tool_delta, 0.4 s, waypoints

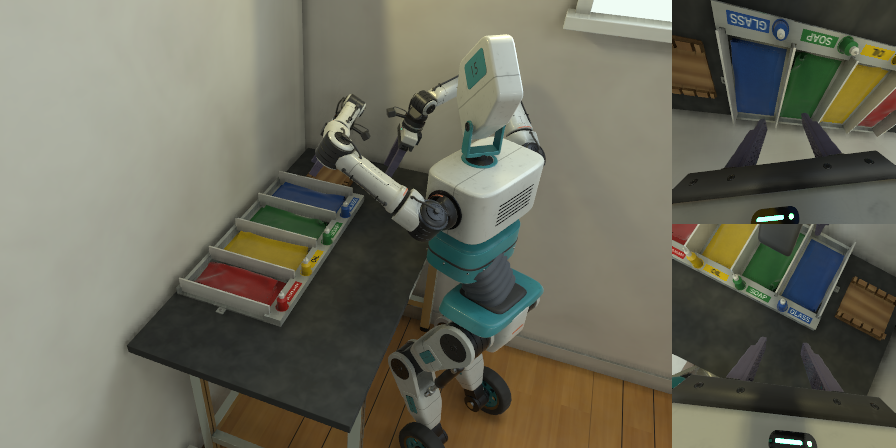R 186 1023 1679, -36 93 3, 6 0 100, 65. L -60 1024 1692, -47 88 7, -6 4 -100, 65. Base. Camera 2058, 1 60 80, 100 -1 0

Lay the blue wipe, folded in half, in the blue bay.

R463482470505494490504 L524540469492504492504 B500500500
